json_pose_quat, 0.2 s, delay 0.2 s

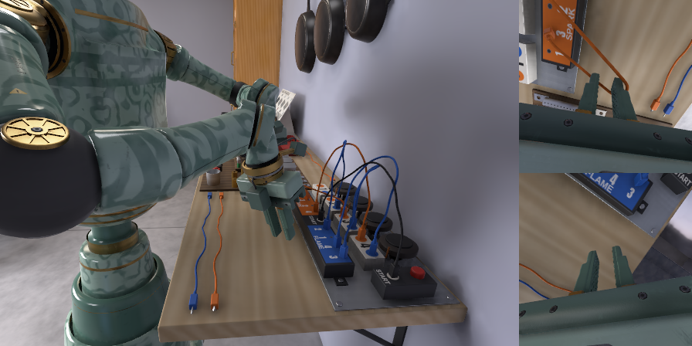R 462 -158 927, 28 12 -95, 83 -53 17, 21. L 410 152 938, 11 -5 -99, -97 -23 -9, 19. Base. Camera 463 -630 1214, -9 93 -34, 99 11 3
{"right": {"position": [0.462, -0.158, 0.927], "rotation": [0.015, 0.863, 0.482, 0.152], "gripper": 0.021}, "left": {"position": [0.410, 0.152, 0.938], "rotation": [0.013, -0.781, 0.621, -0.059], "gripper": 0.019}, "base": [0.000, 0.000, 0.000]}

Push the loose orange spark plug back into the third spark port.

{"right": {"position": [0.460, -0.158, 0.928], "rotation": [0.016, 0.863, 0.482, 0.152]}, "left": {"position": [0.406, 0.151, 0.938], "rotation": [0.006, -0.779, 0.625, -0.052], "gripper": 0.016}}
